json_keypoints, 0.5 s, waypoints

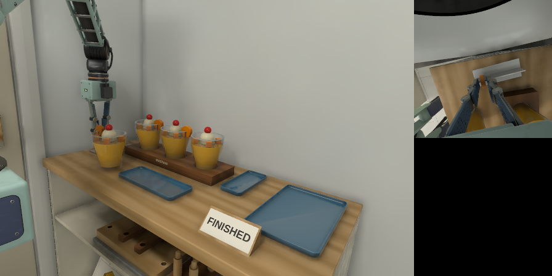R 475 381 64, 0 0 -100, 100 8 0, 22. Base. Camera -2 -445 298, 77 59 -25, 62 -78 6
{"arm": {"points": [474.9, 381.0, 184.0, 453.8, 379.5, 64.0, 495.6, 383.1, 64.0]}, "base": [0.0, 0.0, 0.000]}

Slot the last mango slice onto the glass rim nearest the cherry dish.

{"arm": {"points": [474.7, 381.2, 183.7, 459.1, 380.2, 63.8, 490.1, 382.7, 63.7]}}
